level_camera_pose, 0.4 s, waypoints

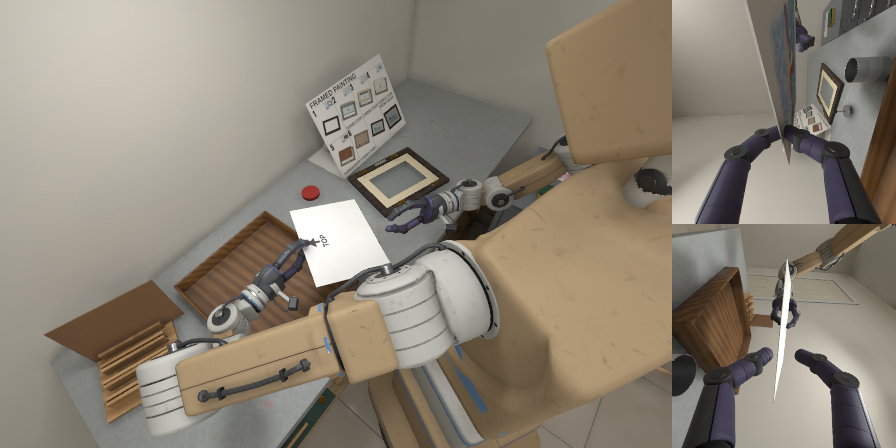R 93 655 513, -91 -7 -41, 7 -100 2, 25, tips 0 -21 146, 0 20 147. L -118 632 437, 62 -1 79, 0 100 1, 0, tips 0 6 144, 0 -5 146. Base. Camera 872, -6 78 62, 100 7 0
R523664378409493459507400502025t500500500i500500500 L470658359562499579500600501000t500500500i500500500 B500500500

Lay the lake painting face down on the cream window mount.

R511665374411483458514402511025t500499500i500501500 Lt500474483i500540469
